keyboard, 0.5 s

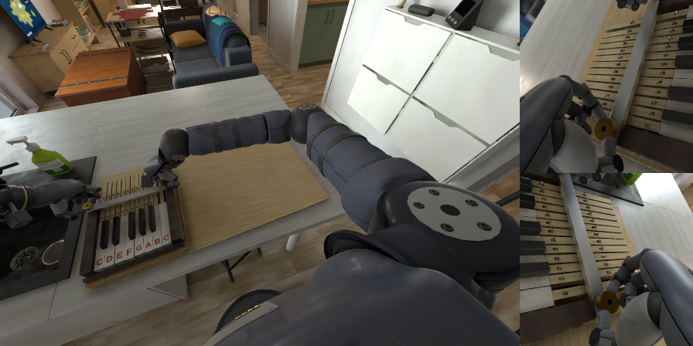R -296 509 351, 0 100 0, -94 0 33, 10, tips 17 29 106, 18 64 108, 6 44 73, -10 40 64, -21 39 58. L -499 509 268, 0 100 0, -40 0 -92, 10, tips 18 -29 106, 18 -64 108, 7 -45 63, -10 -42 56, -22 -42 51. Base. Camera 1497, 0 79 62, 100 0 0

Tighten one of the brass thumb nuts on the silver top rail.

R> e16 x10 thumb 0 3 -1 index 1 -3 -1 middle 0 0 -5 ring 0 0 -4 little 0 1 -4 L> f1 w1 e16 x10 thumb 0 -1 -1 index 0 1 0 ring 0 -1 -1
